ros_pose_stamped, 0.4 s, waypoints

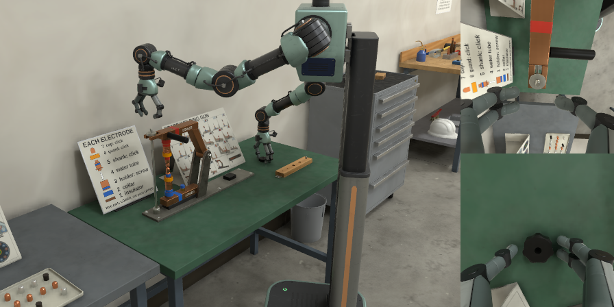R 306 -473 19, -1 0 -100, -70 71 0, 62, tips 0 -40 145, 12 39 146, -12 39 146. L 657 179 415, 0 1 -100, -87 49 1, 49, tips 0 33 129, 12 -32 130, -12 -32 130. Base. Camera 32 1833 940, 18 -92 -36, -98 -19 -1
right_pose: {position: {x: 0.3064, y: -0.4725, z: 0.0189}, orientation: {x: 0.380, y: -0.925, z: 0.000, w: 0.003}}
right_gripper: {position: 0.0618}
right_thumb: {thumb_x: 0.0000, thumb_y: -0.0399, thumb_z: 0.1451}
right_index: {index_x: 0.0115, index_y: 0.0390, index_z: 0.1465}
right_middle: {middle_x: -0.0115, middle_y: 0.0389, middle_z: 0.1464}
left_pose: {position: {x: 0.6572, y: 0.1785, z: 0.4146}, orientation: {x: -0.504, y: 0.864, z: 0.005, w: 0.001}}
left_gripper: {position: 0.0485}
left_thumb: {thumb_x: 0.0000, thumb_y: 0.0333, thumb_z: 0.1292}
left_index: {index_x: 0.0115, index_y: -0.0322, index_z: 0.1304}
left_middle: {middle_x: -0.0115, middle_y: -0.0324, middle_z: 0.1303}
base: {forward: 0.0000, left: 0.0000, turn_left: 0.000}

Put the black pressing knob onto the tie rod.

right_pose: {position: {x: 0.3055, y: -0.4731, z: 0.0198}, orientation: {x: 0.380, y: -0.925, z: 0.001, w: 0.004}}
right_gripper: {position: 0.0566}
right_thumb: {thumb_x: 0.0000, thumb_y: -0.0349, thumb_z: 0.1451}
right_index: {index_x: 0.0115, index_y: 0.0340, index_z: 0.1465}
right_middle: {middle_x: -0.0115, middle_y: 0.0339, middle_z: 0.1464}
left_pose: {position: {x: 0.6571, y: 0.1785, z: 0.4146}, orientation: {x: -0.504, y: 0.864, z: 0.005, w: 0.001}}
left_gripper: {position: 0.0483}
left_thumb: {thumb_x: 0.0000, thumb_y: 0.0340, thumb_z: 0.1297}
left_index: {index_x: 0.0115, index_y: -0.0320, index_z: 0.1303}
left_middle: {middle_x: -0.0115, middle_y: -0.0328, middle_z: 0.1303}
base: {forward: -0.0001, left: 0.0002, turn_left: 0.000}
